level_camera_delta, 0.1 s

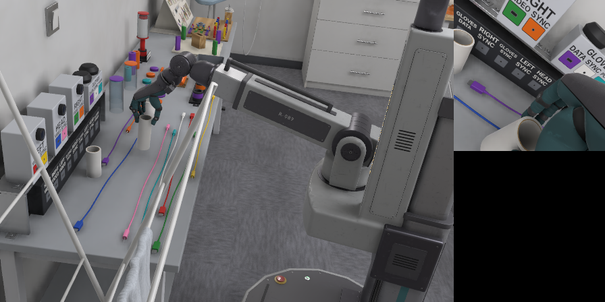R -189 742 1515, 0 100 0, -98 0 19, 36, tips 15 19 122, 21 70 123, 4 71 123, -12 64 120, -28 66 108. Base. Camera 874, 5 48 88, 99 -10 0

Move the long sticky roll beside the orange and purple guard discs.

R500468499500500500485t501511498i500492499m500496499r500500500l500500500 B500500500
